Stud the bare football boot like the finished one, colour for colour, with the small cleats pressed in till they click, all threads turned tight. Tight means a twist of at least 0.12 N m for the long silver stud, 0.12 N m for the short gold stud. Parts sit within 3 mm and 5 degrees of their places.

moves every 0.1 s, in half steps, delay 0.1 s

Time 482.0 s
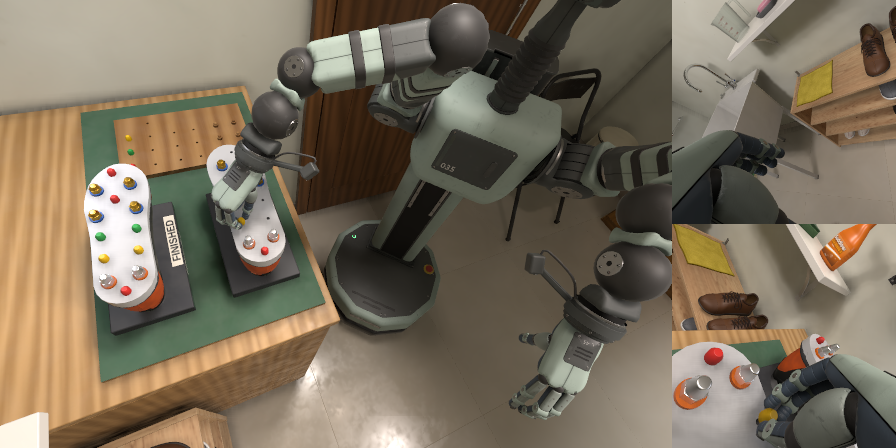C557 R473631332500600500434500425007t512528605i520549606m505547605r492535549e549557369 L586618269501600500537500593081t513510603i518411604m503411605r489410602e653558328

R498506504
R498508502
R500506502
R500506502
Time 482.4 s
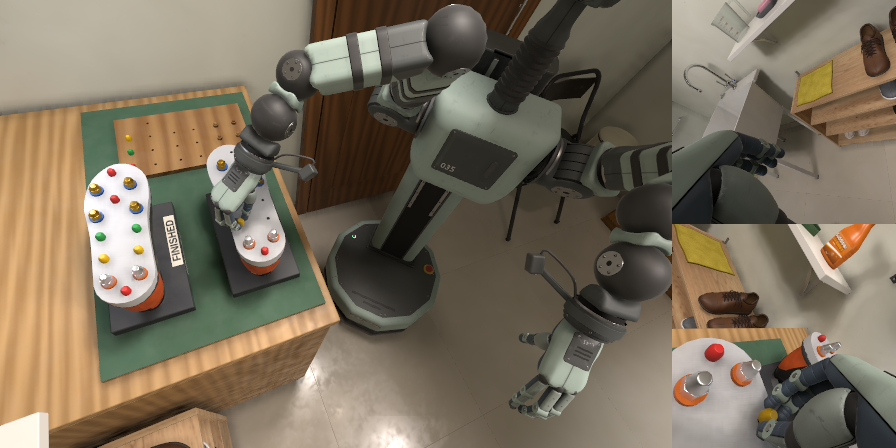C557 R473633332500600500434500425007t512528605i520549606m505547605r492535549e548557368 L586618269501600500537500593081t513510603i518411604m503411605r489410602e653558328

R502506502
R502504502
hold
hold
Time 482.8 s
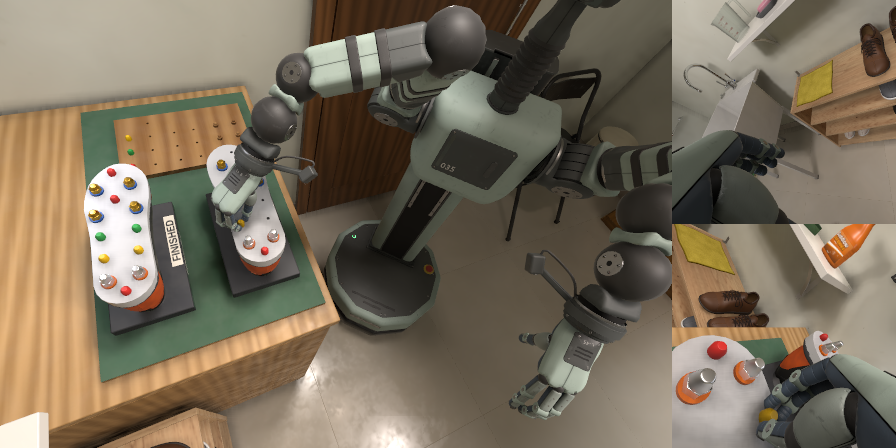C557 R473633332499600500434500425007t512528605i520549606m505547605r492535549e548557368 L586618269501600500537500593081t513510603i518411604m503411605r489410602e653558328

R500502502t501504499i499498499m500499499
Rt500499500i500499500m500499500
Ri500501500m500501500
Rt500499500i500501500m500501500
Rt500499500i500501500m500502500
Rt500499500i500502500m500502500
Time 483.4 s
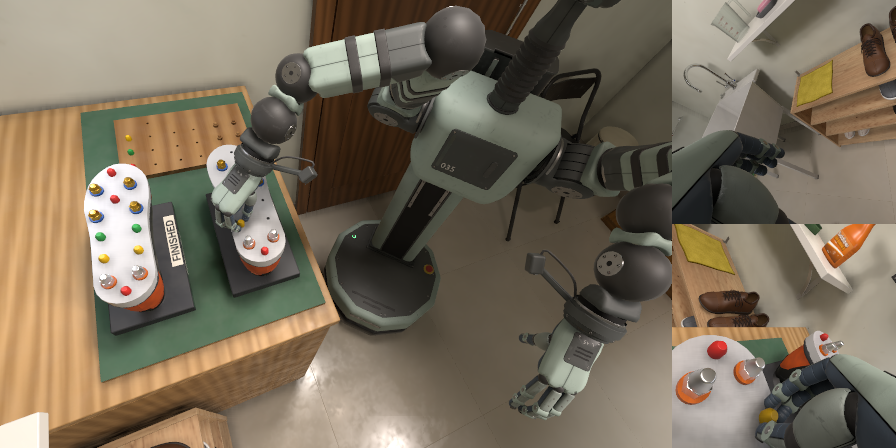C557 R473634332500600500434500425010t512527605i520550606m505548605r492535549e548558368 L586618269501600500537500593081t513510603i518411604m503411605r489410602e653558328

Rt500495500i500505500m500506500
Rt500492499i500507500m500508500r500499503
R502496502t500491499m500508500r500499504
R502492502r500499504
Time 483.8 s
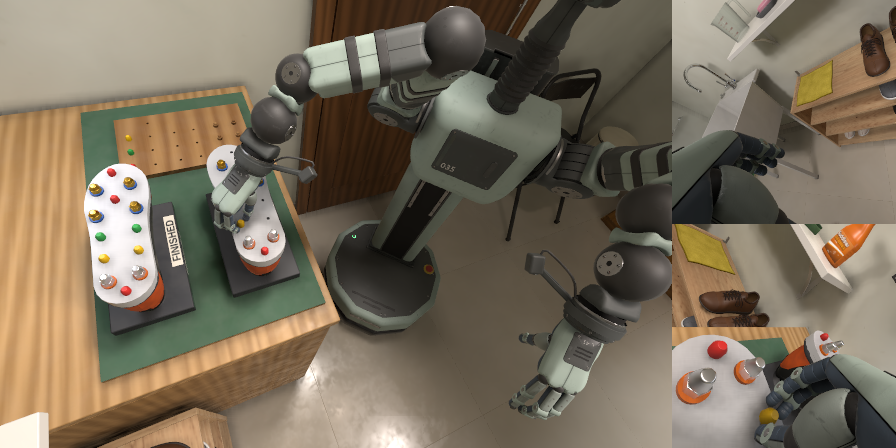C557 R473634332500600500434500425023t512521605i520557606m505556605r492535552e548557368 L586618269501600500537500593081t513510603i518411604m503411605r489410602e653558328

R500484502t500498500m500502500r500499503
R500480502t500502500
R502486504r500500502
hold
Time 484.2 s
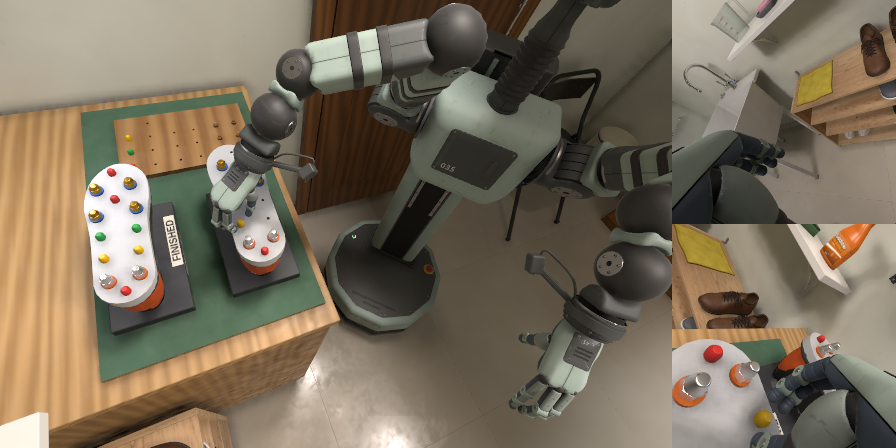C557 R473631332500600500434500425025t512520604i520558606m505558605r492534555e549557369 L586618269501600500537500593081t513510603i518411604m503411605r489410602e653558328

R500498502
Rt500501500
R500496502
R500480504500502500500
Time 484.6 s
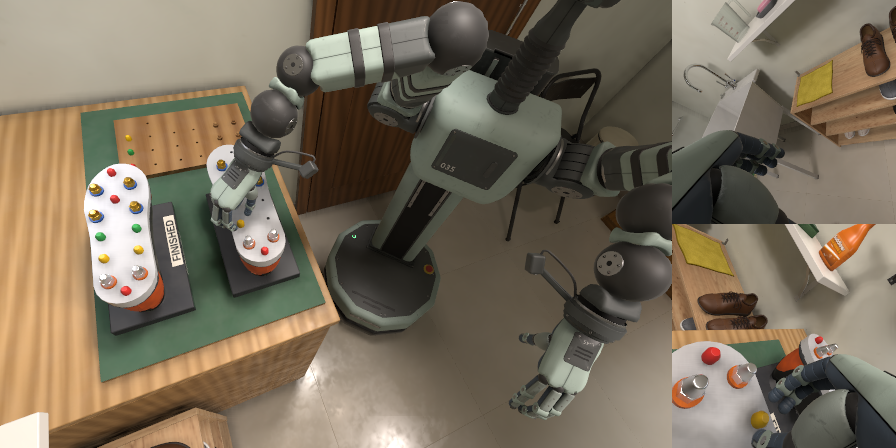C557 R473631332500600500434500425024t512521604i520558606m505558605r492534556e548556369 L586618269501600500537500593081t513510603i518411604m503411605r489410602e653558328

R495464508500504500500
R474464528500506500500
R450472548498510500500
R433486564498514500500
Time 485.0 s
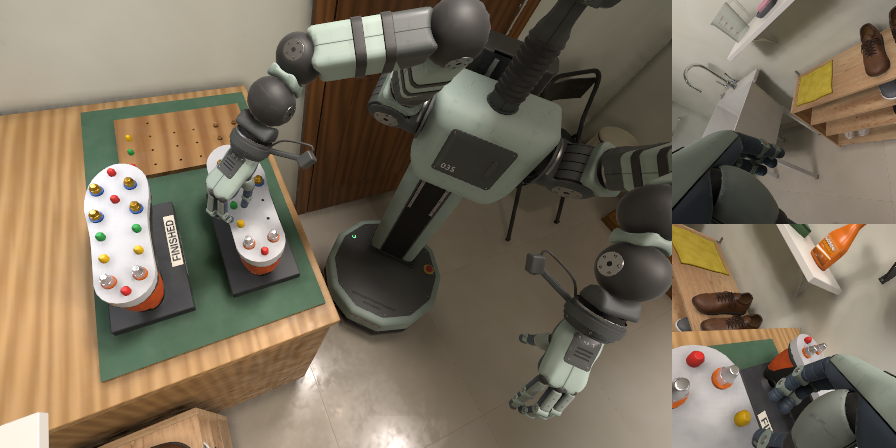C557 R469624336500600500431500428024t512521604i520558606m505558605r492534556e545554373 L586618269500600500537500593081t513510603i518411604m503411605r489410602e653558328

R422496573500516500500e441498513
R420500575500516500500
R420500575500516500500
R420498577500516502500
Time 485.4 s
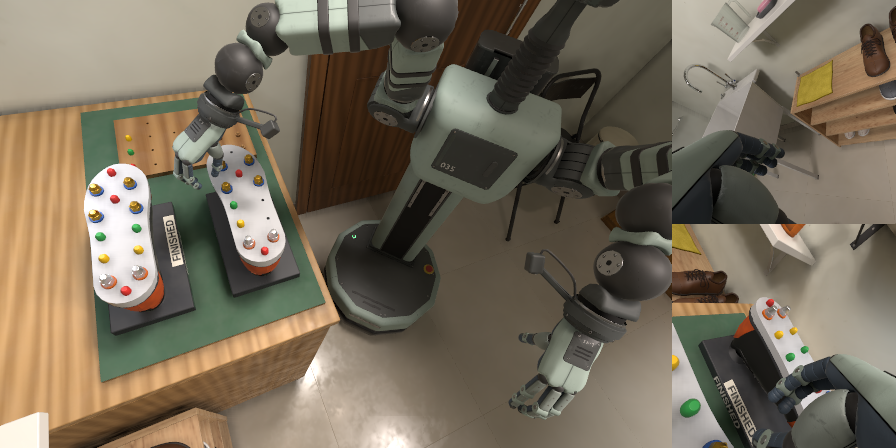C557 R452623351500600500423500437024t512521604i520558606m505558605r492534556e532553378 L586618269501600500537500593081t513510603i518411604m503411605r489410602e653558328

R422498577500516502500
R422498575500518500500
R422500575500518500500
R424512573500516500500
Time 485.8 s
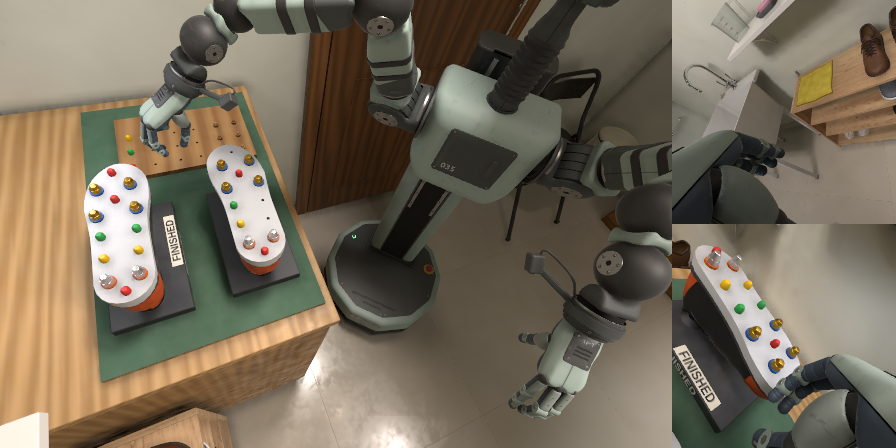C557 R431623370500600500414500449024t512521604i520558606m505558605r492534556e517555386 L586618269501600500537500593081t513510603i518411604m503411605r489410602e653558328

R426528570500516502500
R433550564500516502500
R442566555500516500500
R444572553500518500500
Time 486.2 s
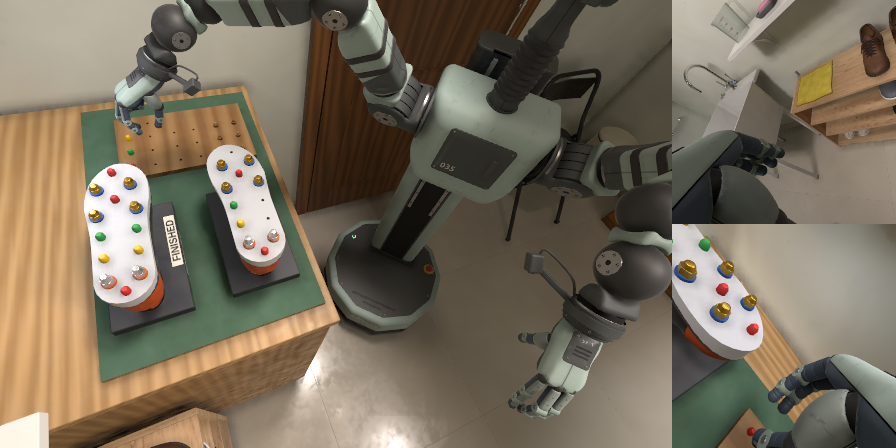C557 R417632383500600500409500458024t512521604i520558606m505558605r492534556e503562392 L586618269501600500537500593081t513510603i518411604m503411605r489410602e653558328

R444570555500518502500
R439564559500516502500
R435558562500516502500
R433552566500518502500
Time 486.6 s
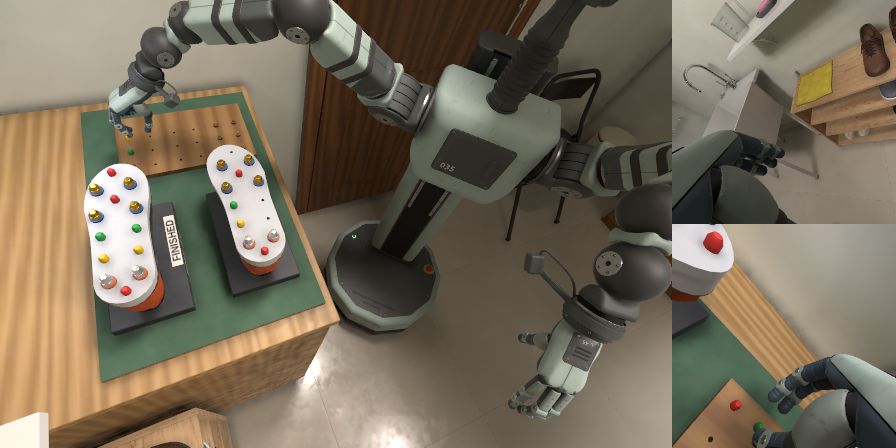C557 R402649397500600501404500471024t512521604i520558606m505558605r492534556e489575399 L586618269501600500537500593081t513510603i518411604m503411605r489410602e653558328

R435548566500516502500
R444546555500514500500
R455542542500514500500
R474536526500510502500
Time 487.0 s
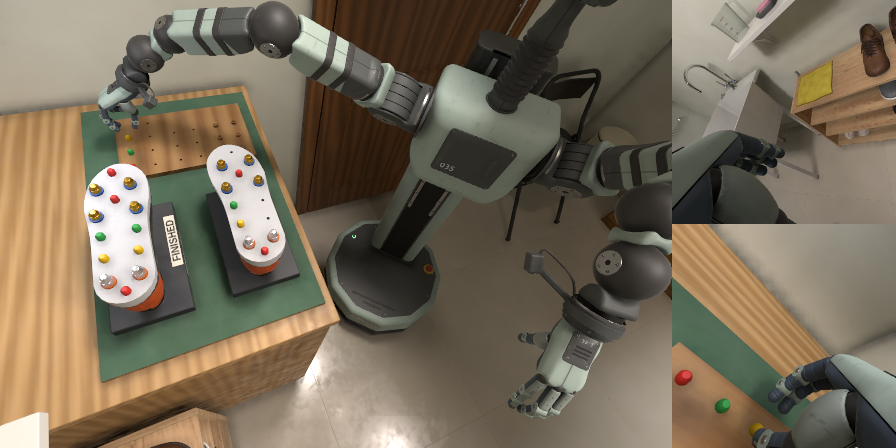C557 R390658408500600501402500481024t512521604i520558606m505558605r492534556e480590409 L586618269501600500537500593081t513510603i518411604m503411605r489410602e653558327

R489528515500506502500
R499520506
R502514502
R502506500
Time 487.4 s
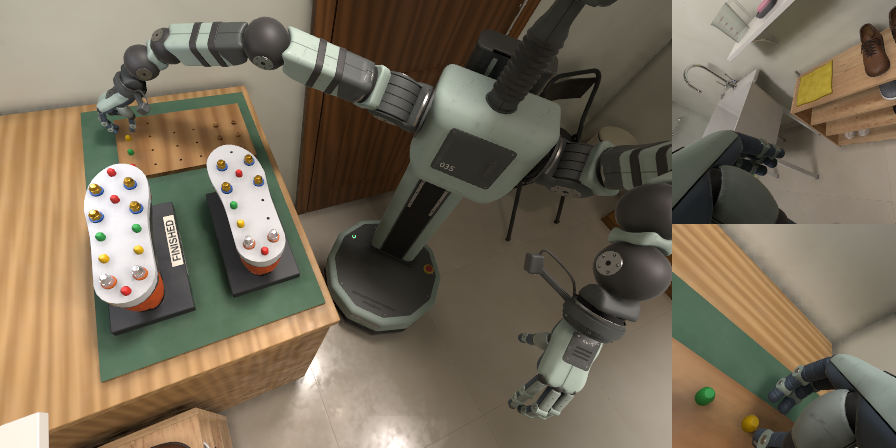C557 R387665411500600501401500485024t512521604i520558606m505558605r492534556e478595410 L586618269501600500537500593081t513510603i518411604m503411605r489410602e653558327

hold
hold
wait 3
R506496500
hold
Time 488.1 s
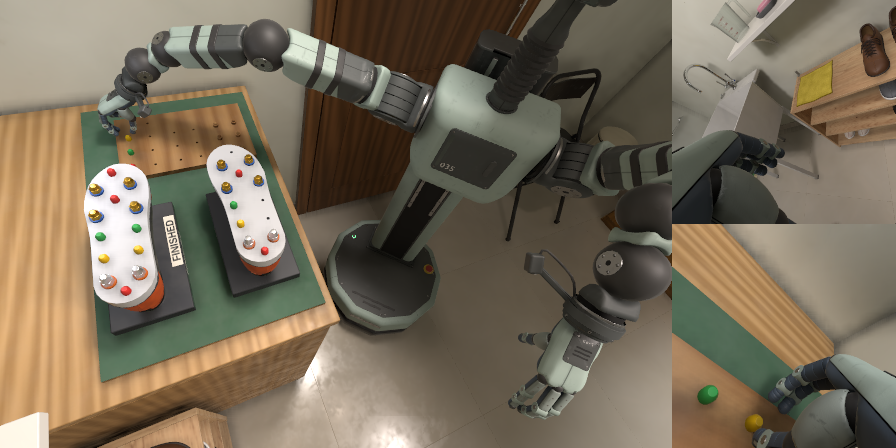C557 R386666411500600501401500485024t512521604i520558606m505558605r492534556e478595410 L586618269501600500537500593081t513510603i518411604m503411605r489410602e653558327

hold
hold
R504506502
R504516502
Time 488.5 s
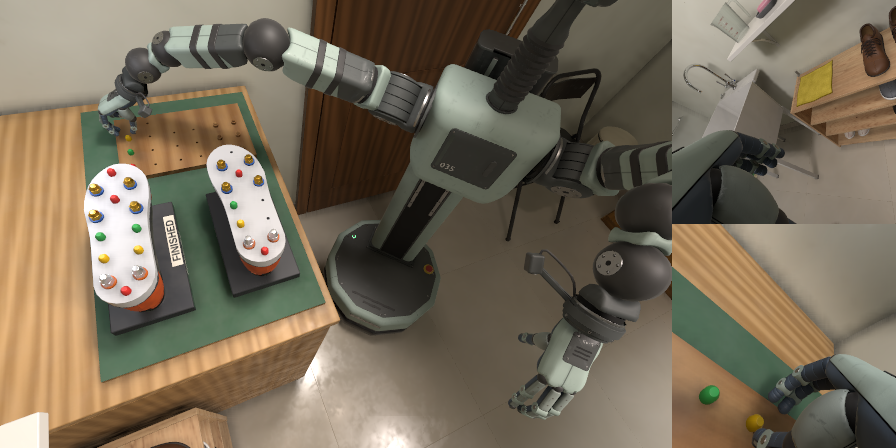C557 R387665411499600501401500485024t512521604i520558606m505558605r492534556e478595410 L586618269501600500537500593081t513510603i518411604m503411605r489410602e653558327

R504518502
R504514502
R504510502
R502506502
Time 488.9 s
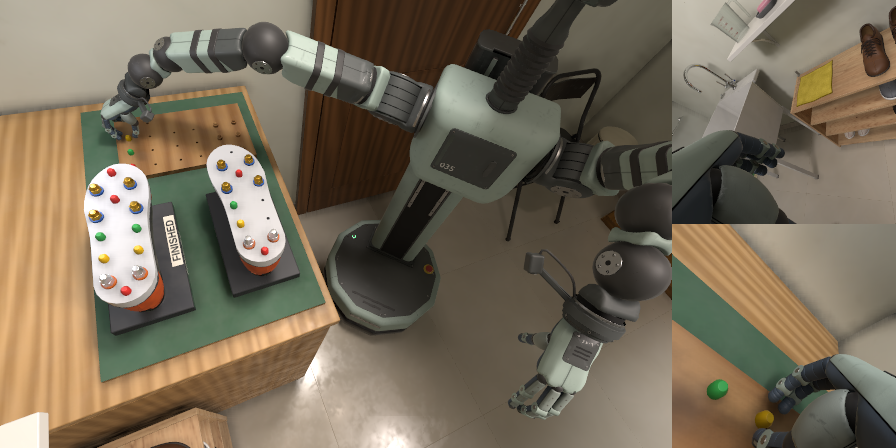C557 R387670411500600501401500485024t512521604i520558606m505558605r492534556e478597410 L586618269501600500537500593081t513510603i518411604m503411605r489410602e653558327

hold
hold
Rt500501500i500496499m500498500
R504498500t500505500i500493499m500495500
hold
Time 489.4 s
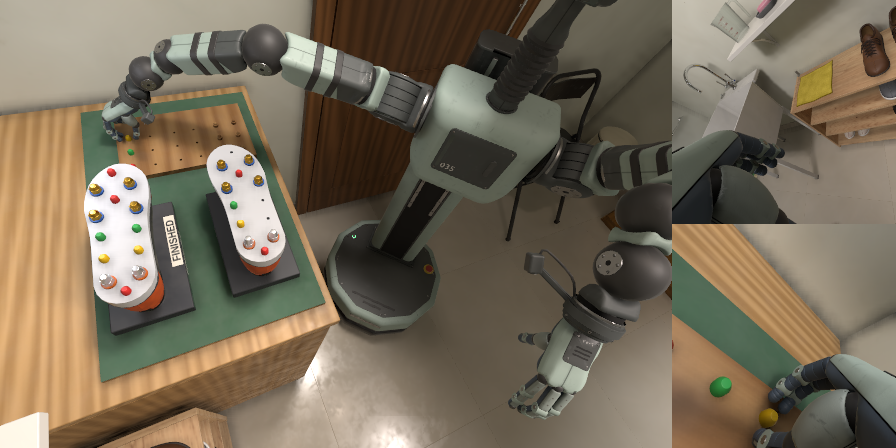C557 R387670411500600501401500485022t512522604i520556605m505557605r492534556e477597410 L586618269501600500537500593081t513510603i518411604m503411605r489410602e653558327

Ri500495500m500495500
Rt500504500i500496500m500495500
Rt500504500i500496500m500495500
Rt500505500i499495500m500495500
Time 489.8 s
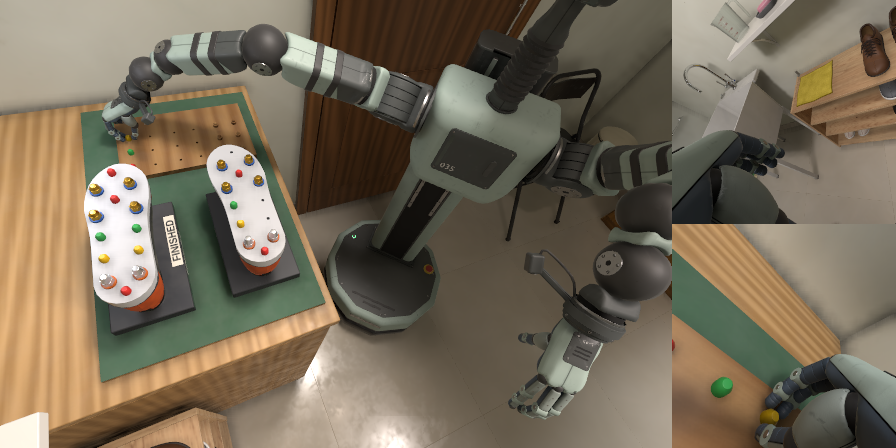C557 R387670411500600501401500485010t512526605i521549605m505550605r492534556e477597410 L586618269501600500537500593081t513510603i518411604m503411605r489410602e653558327

Rt500501500i499495500m500495500
Rt500503499i499499499m500499499
Rt501507498i499498499m500498498r500500498
Rt501508498
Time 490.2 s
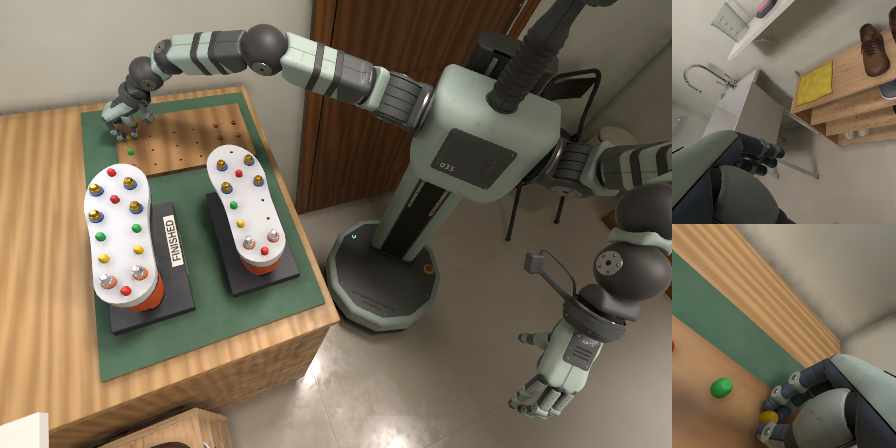C557 R387670411500600501401500485009t512526605i520547605m505548606r492534556e477597410 L586618269501600500537500593081t513510603i518411604m503411605r489410602e653558327

Rt501509498i500497499m500497499r500500497
Rt500507498
Rr500500498
hold
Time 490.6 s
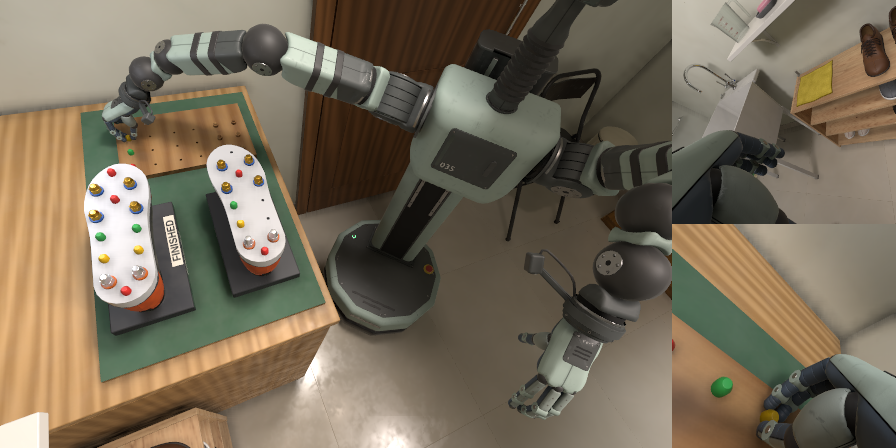C557 R387670411500600501401500485007t513528605i520548605m506548605r492534553e477597410 L586618269501600500537500593081t513510603i518411604m503411605r489410602e653558327

Rr500500498
hold
Re501496512
Ri499497499r500501499e502492520
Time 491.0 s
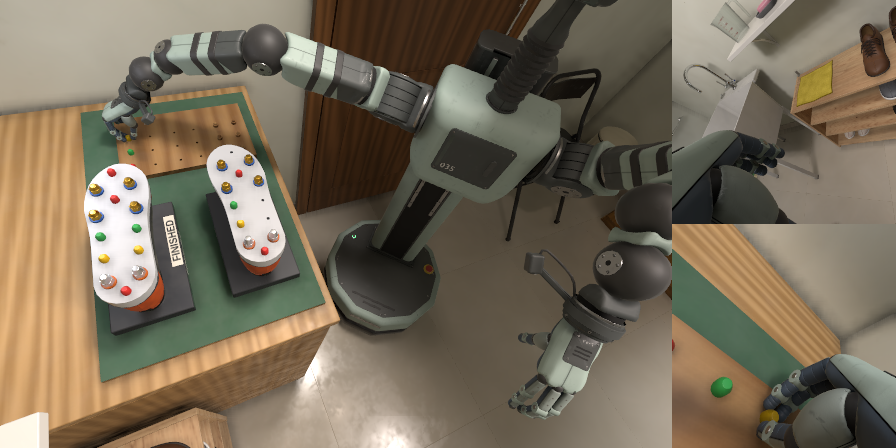C557 R387670411499600501401500485007t512528605i521548605m506548605r492534551e478597411 L586618269501600500537500593081t513510603i518411604m503411605r489410602e653558327

R504494500498498500500
R504486502
R504478502
R506468500
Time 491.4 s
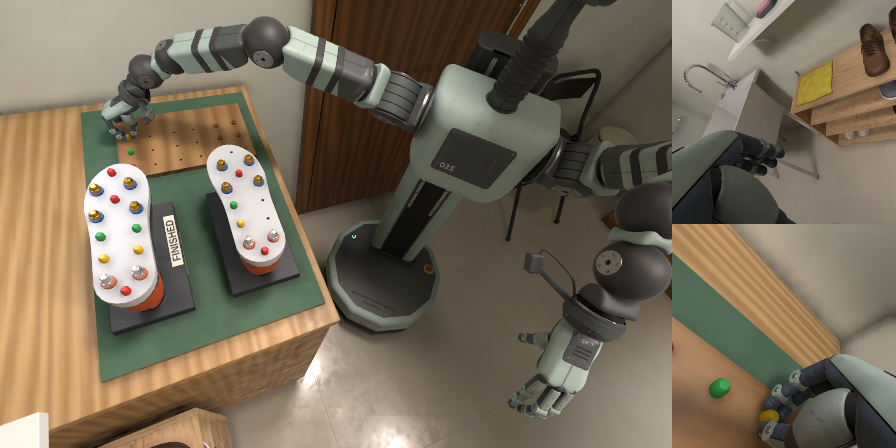C557 R387667411499600501401500485007t512528604i520548605m506548605r492535550e478594413 L586618269501600500537500593081t513510603i518411604m503411605r489410602e653558327

R510460495500496500500
R523450484500492500500e518456497
R540444473500490500500
R561442459500488500500
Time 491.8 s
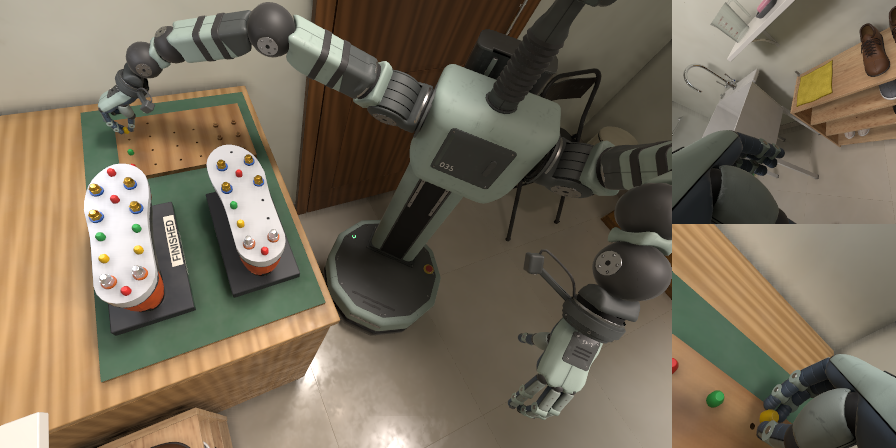C557 R391658407499600500402499480007t512528604i520548605m506548605r492535550e482584412 L586618269501600500537500593081t513510603i518411604m503411605r489410602e653558327

R576444447502486500500
R582444443500484500500
R580444445500486500500
R576442447500486500500
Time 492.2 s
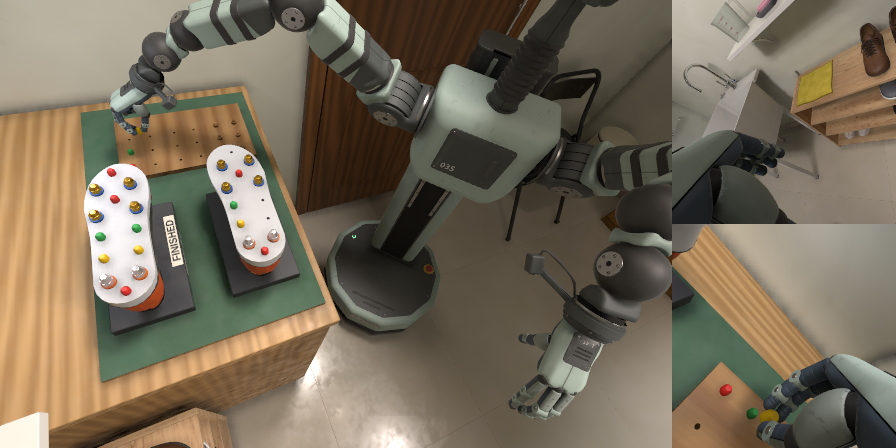C557 R408646395499600501405499469007t512528604i520548605m506548605r492535550e495566404 L586618269501600500537500593081t513510603i518411604m503411605r489410602e653558327

R574436450500486498500
R572432450500486498500e565454466
R570428450500486500500e567462462
R570430450500486500500e569468460
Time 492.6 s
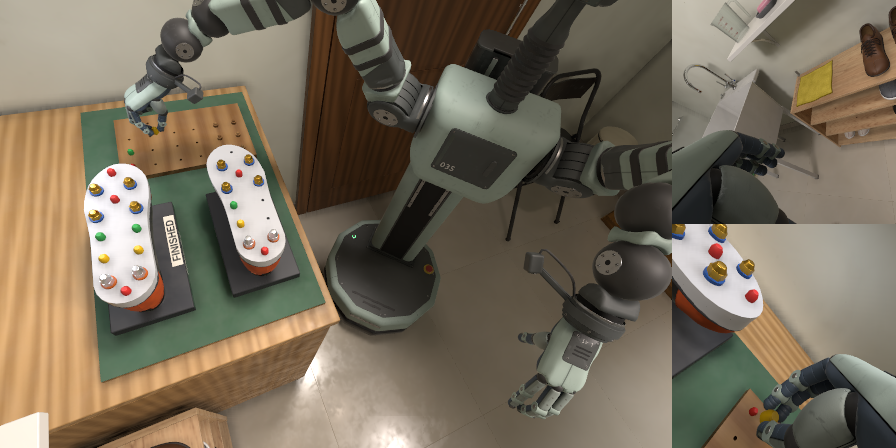C557 R423632383499600501409499459007t512528604i520548605m506548605r492535550e510555397 L586618269501600500537500593081t513510603i518411604m503411605r489410602e653558328

R574436450500486500500e569472462
R580452445500486498500e570474474
R583466441500486498500e571478484
R587482439500486500500
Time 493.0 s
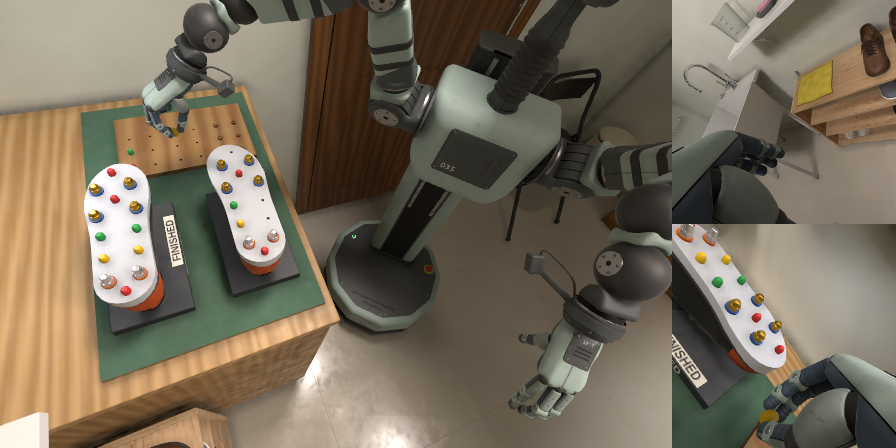C557 R440621371499600501414500450007t512528604i520548605m506548605r492535550e527549391 L586618269501600500537500593081t513510603i518411604m503411605r489410602e652558328

R589494436500486500500
R589500434500486500500
R589500434500486500500
R589498436500486498500
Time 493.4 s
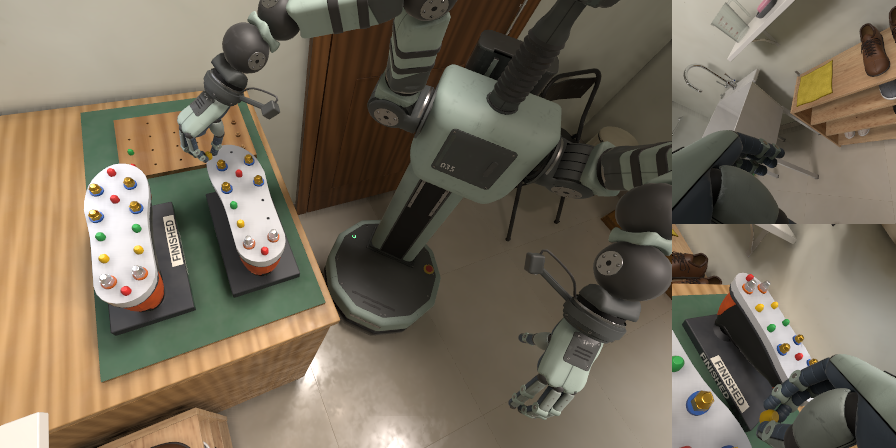C557 R460621356499600501419499441007t512528604i520548605m506548605r492535550e543548386 L586618269501600500537500593081t513510603i518411604m503411605r489410602e652558328

R589498438500484498500
R587500439500484500500
R581504441498486500500e554506494
R568518450498486500500e531500507
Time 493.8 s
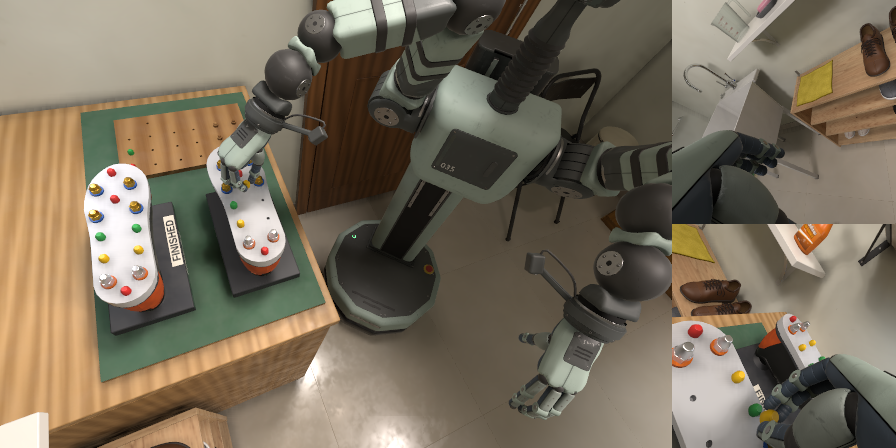C557 R479621342499600500427499432007t512528604i520548605m506548605r492535550e557549383 L586618269501600500537500593081t513510603i518411604m503411605r489410602e652558328

R549530466500486500500e507496511
R525534484500490498500t502506498m499496498e490498503
R508532495500492498500
R500524500500494500500
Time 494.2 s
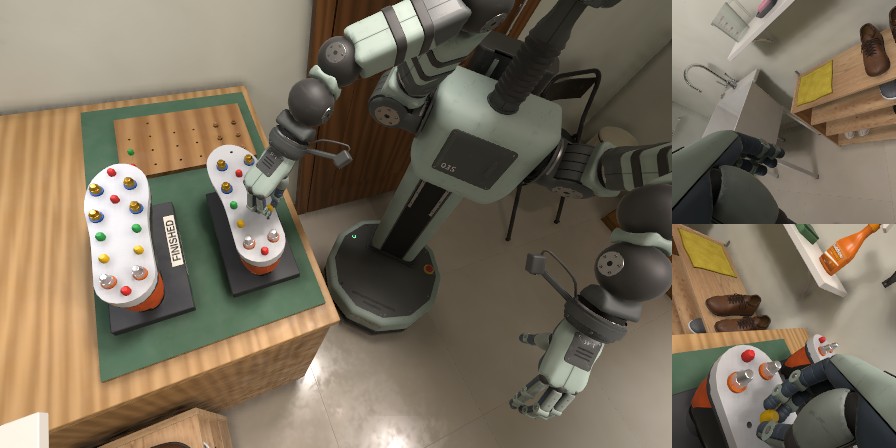C557 R486628336500600500433500426007t513528604i520548605m505548605r492535550e557549384 L586618269501600500537500593081t513510603i518411604m503411605r489410602e652558328

R500514502
R502506502
hold
Rt500506499m500498499
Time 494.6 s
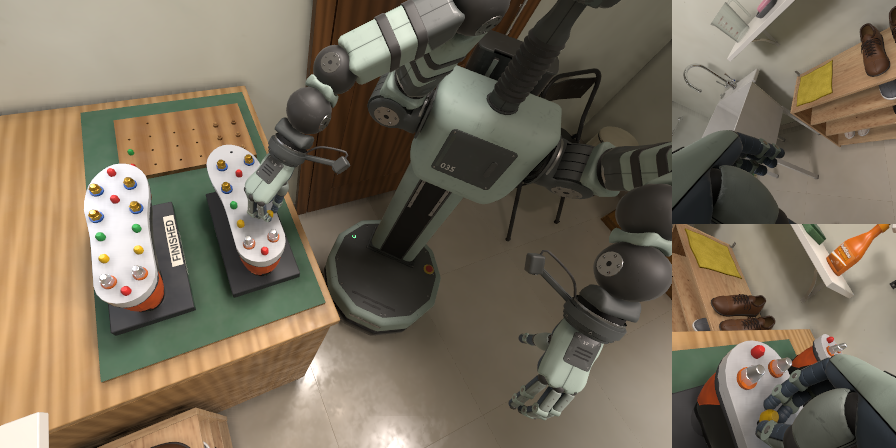C557 R486631336499600500433500425007t513528604i520548605m505547605r492535550e556549383 L586618269501600500537500593081t513510603i518411604m503411605r489410602e652558328

hold
hold
hold
R498500504
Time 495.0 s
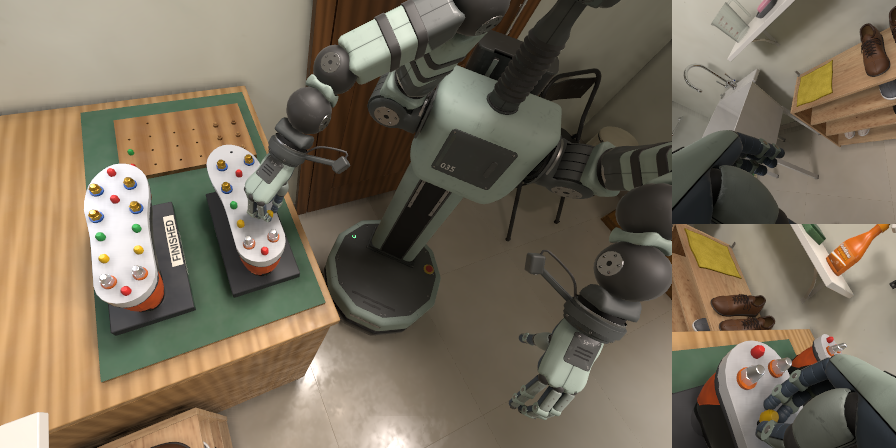C557 R486631336499600500433500425007t513528605i520548605m505548605r492535550e556549383 L586618269501600500537500593081t513510603i518411604m503411605r489410602e653558328

R496500504
hold
Rt499507498
hold
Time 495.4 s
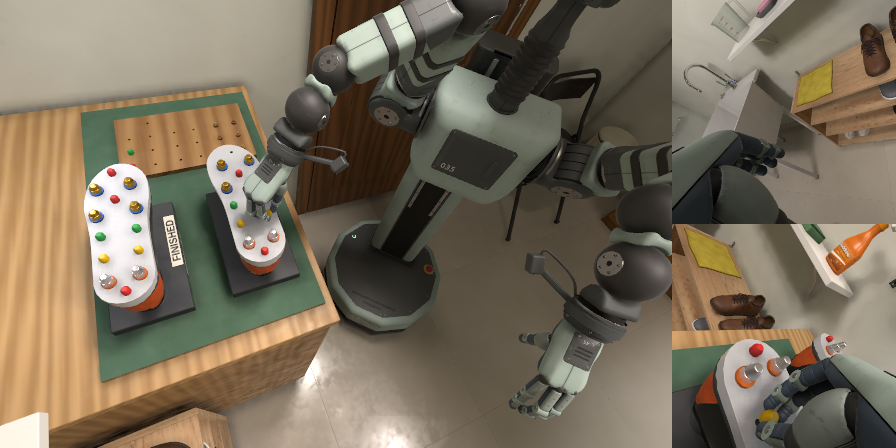C557 R485631337499600500433500425007t513528605i520548605m505548605r492535550e556549383 L586618269501600500537500593081t513510603i518411604m503411605r489410602e653558328

hold
R502502502
R500504502
R500506502
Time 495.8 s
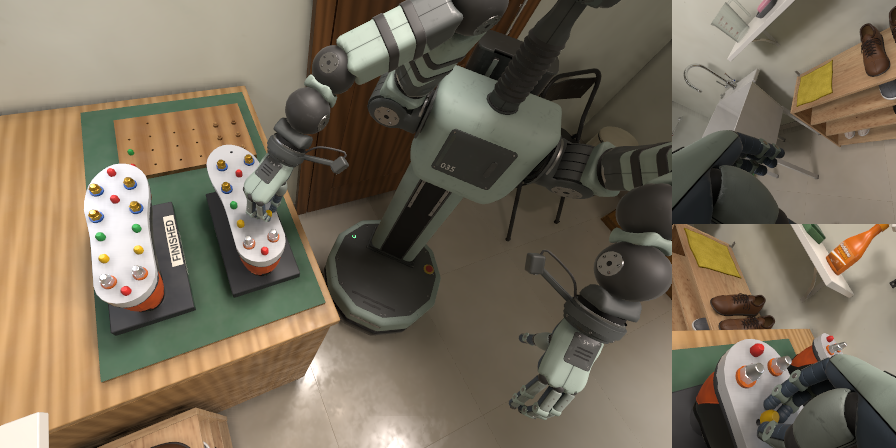C557 R485631337499600500433500425007t512528605i520548605m505548605r492535550e555549383 L586618269501600500537500593081t513510603i518411604m503411605r489410602e653558328

R500508502
R500508502
R500508502
R502506502
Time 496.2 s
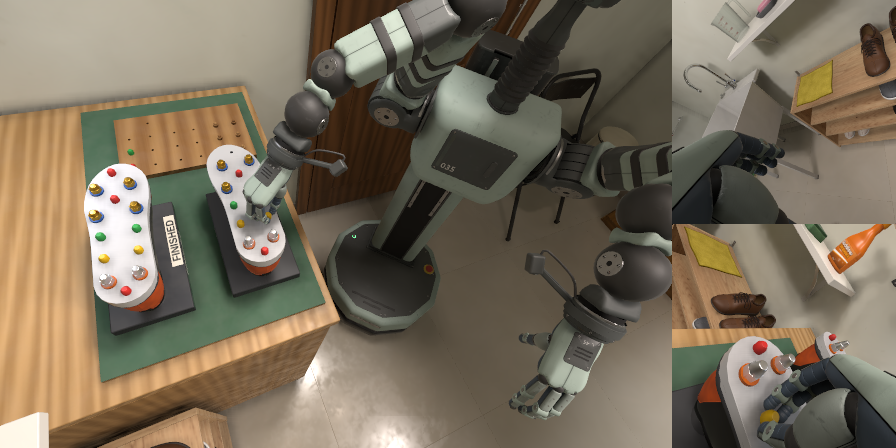C557 R485633337499600500433500425007t512528605i520548605m505548605r492535550e555549382 L586618269501600500537500593081t513510603i518411604m503411605r489410602e653558328

hold
hold
R500500502t501504499i499498499m500498499
R500502502t500501500i500499500m500499500
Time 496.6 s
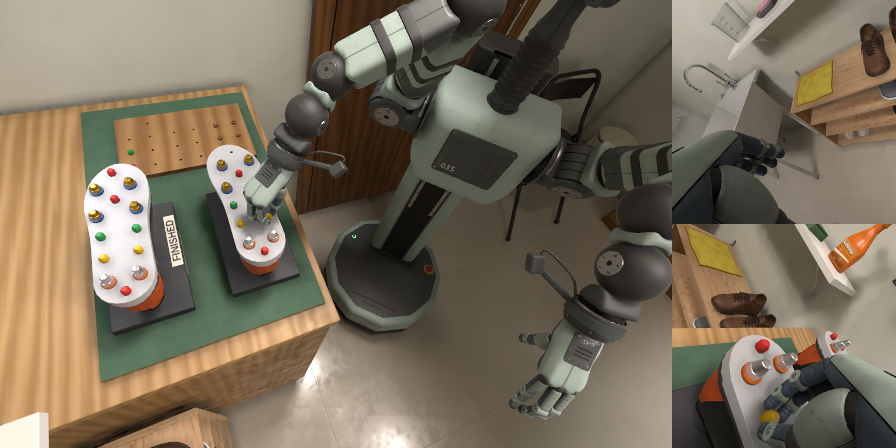C557 R485634337499600500433500425007t512528605i520548605m505548605r492535550e555549382 L586618269501600500537500593081t513510603i518411604m503411605r489410602e653558328

Rt500499500i500501500m500501500
hold
Rt500499500i500501500m500501500
Rt500499500i500502500m500502500
Rt500496500i500504500m500504500
Rt501492500i500508500m500508500r500499502
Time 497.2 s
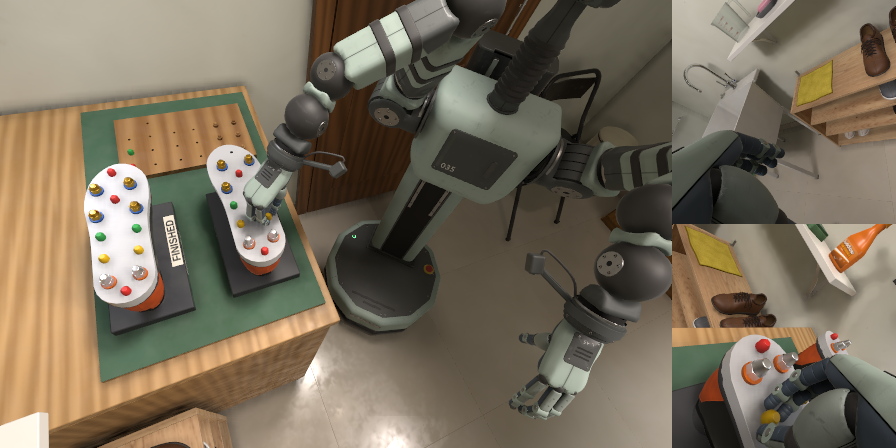C557 R485634337499600500433500425011t511526605i520550605m505550605r492535550e554549382 L586618269501600500537500593081t513510603i518411604m503411605r489410602e652558328

R500496502t501492499r500499504
R500490504t501493499r500499504
R502484504t501498500r500500503
R502480502t500502500r500500502
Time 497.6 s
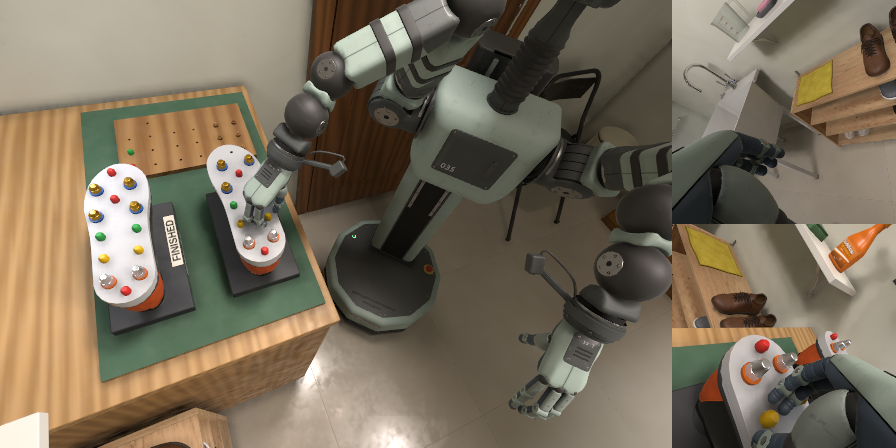C557 R485633337500600501433500425026t512518604i520557605m505557605r492534554e555549383 L586618269501600500537500593081t513510603i518411604m503411605r489410602e652558328

R500486502
hold
hold
R498480502
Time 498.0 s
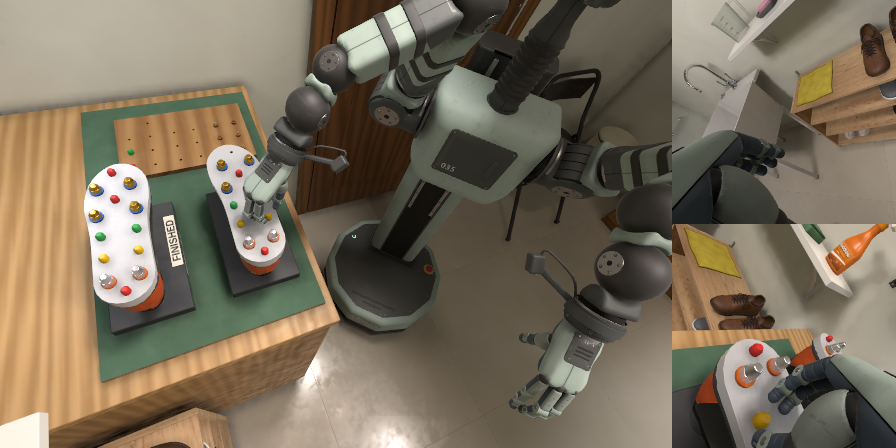C557 R485631337499600500433500425024t512521604i520557605m505557605r492534555e556549384 L586618269501600500537500593081t513510603i518411604m503411605r489410602e653558328

R493462507
R472464524500502500500
R447474541500504500500
R424486553500506500500
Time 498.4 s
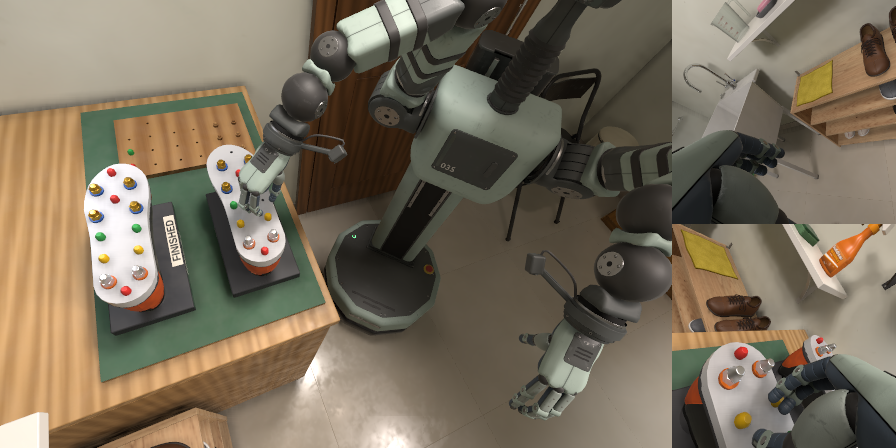C557 R481624340499600501433500426024t512521604i520557605m505557605r492534555e552547388 L586618269500600500537500593081t513510603i518411604m503411605r489410602e653558328

R413496559500506500500e435502493
R409500562500506500500e434514473
R411500562500506500500e430518474
R413498561500506500500e423516496
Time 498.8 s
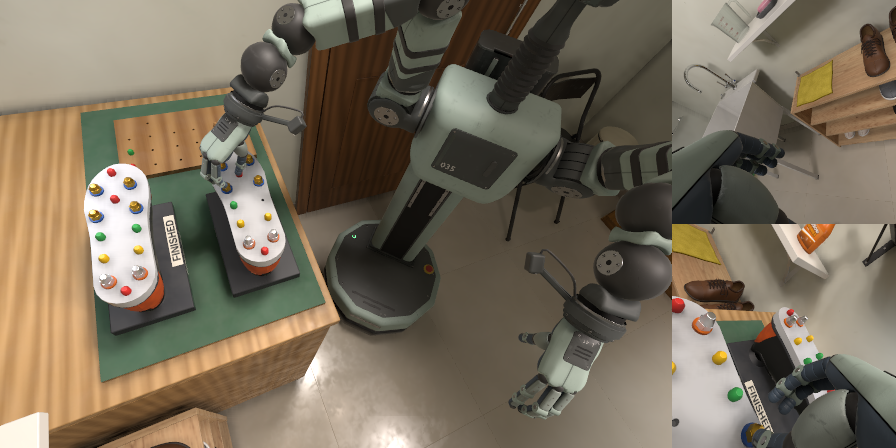C557 R461623353500600501429500429024t512521604i520557605m505557605r492534555e538549386 L586618269501600500537500593081t513510603i518411604m503411605r489410602e652558328

R411498564500506500500e421512519
R411498564498506500500
R411498564498508502500
R413500561500508502500
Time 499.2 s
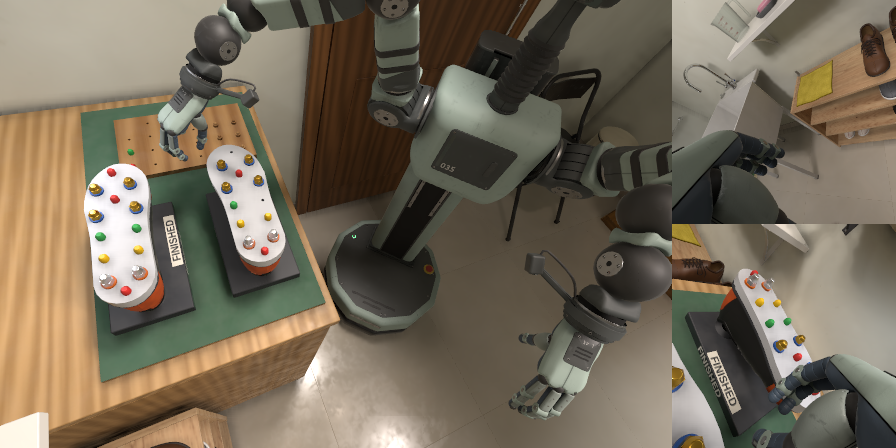C557 R441623366500600500426500433024t512521604i520557605m505557605r492534555e520551392 L586618269501600500537500593081t513510603i518411604m503411605r489410602e653558328

R415506559500506500500
R418522557500506500500
R422542555500506502500
R430558548500506502500
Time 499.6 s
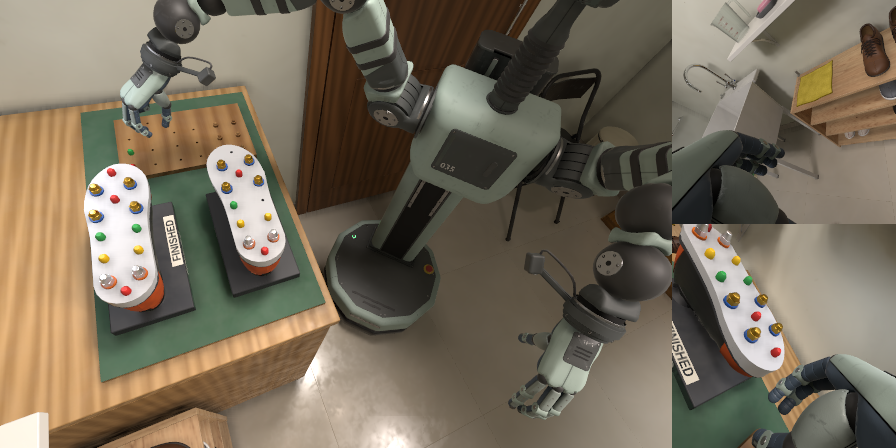C557 R422627379500600501423500436024t512521604i520557605m505557605r492534555e503559401 L586618269501600500537500593081t513510603i518411604m503411605r489410602e653558328

R435570544500506502500
R439574543500506502500
R439574543500508500500
R437572543500508500500
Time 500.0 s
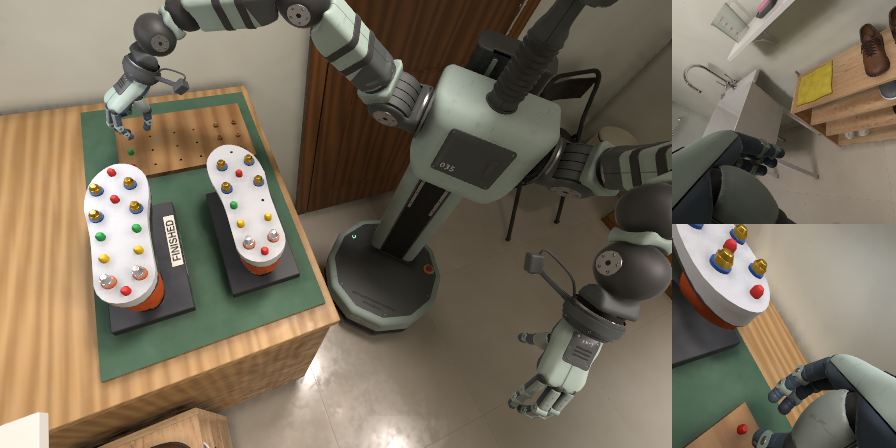C557 R407643389500600501420501440024t512521604i520557605m505557605r492534555e489573408 L586618269501600500537500593081t513510603i518411604m503411605r489410602e653558328

R439570543500506502500
R449564536498506502500
R462556529
R477544518500504502500
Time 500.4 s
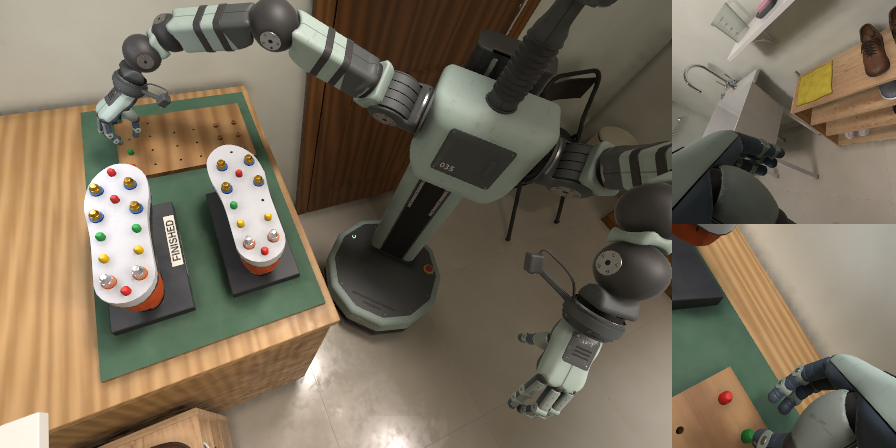C557 R394658398500600501417500444024t512521604i520557605m505557605r492534555e479591415 L585618269501600500537500593081t513510603i518411604m503411605r489410602e653558328

R493532509
R500520502
R502514502
hold
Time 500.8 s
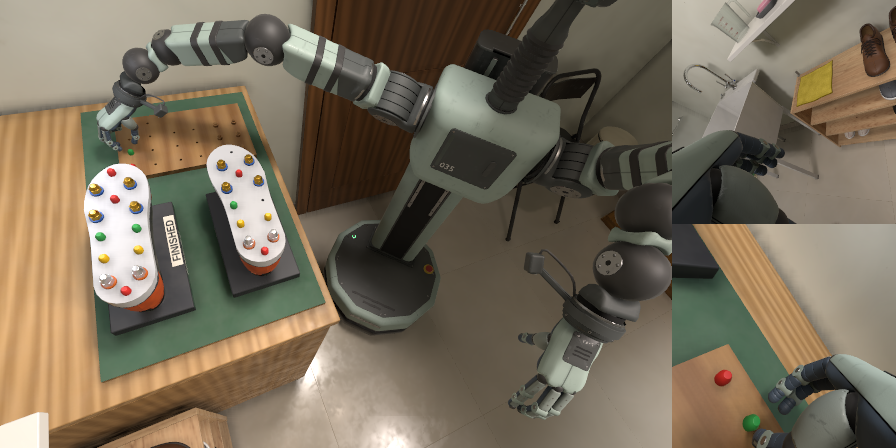C557 R391666400499600501417500445024t512521604i520557605m505557605r492534555e478596416 L586618269501600500537500593081t513510603i518411604m503411605r489410602e653558328

hold
hold
hold
hold
hold
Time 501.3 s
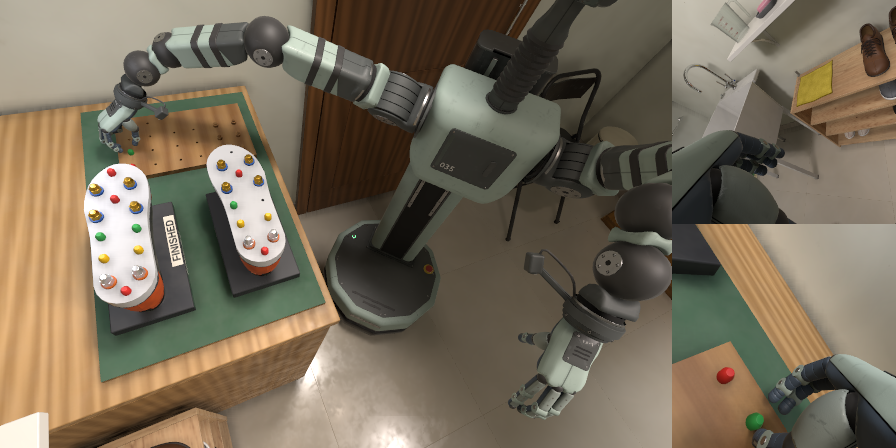C557 R391666400499600501417500445024t512521604i520557605m505557605r492534555e478596416 L586618269501600500537500593081t513510603i518411604m503411605r489410602e653558328

R506498500
hold
R506496501
hold
hold
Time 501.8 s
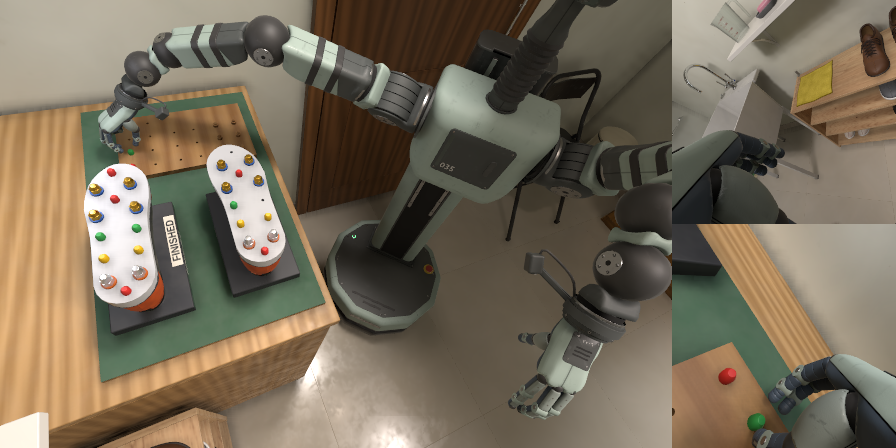C557 R392666400499600501417500445024t512521604i520557605m505557605r492534555e478596415 L586618269501600500537500593081t513510603i518411604m503411605r489410602e653558328

hold
R502506500
R502514500
R502516502
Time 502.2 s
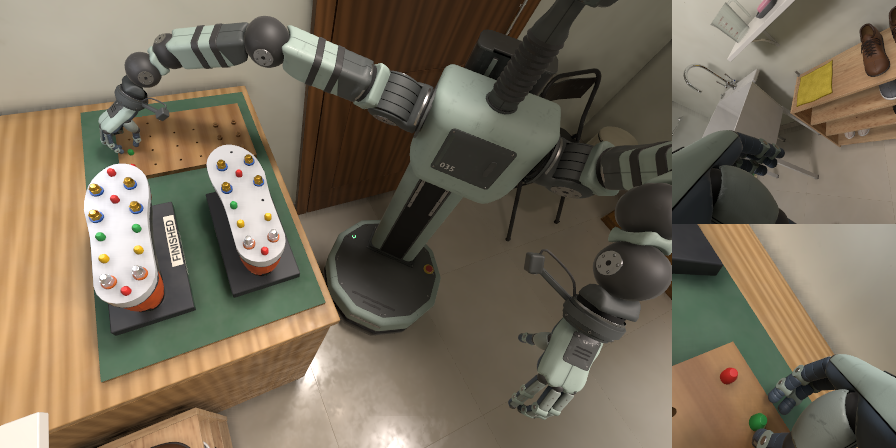C557 R392668399499600501417500445024t512521604i520557605m505557605r492534555e478597415 L586618269501600500537500593081t513510603i518411604m503411605r489410602e653558328

R502512500
R504508500
R504506502
hold
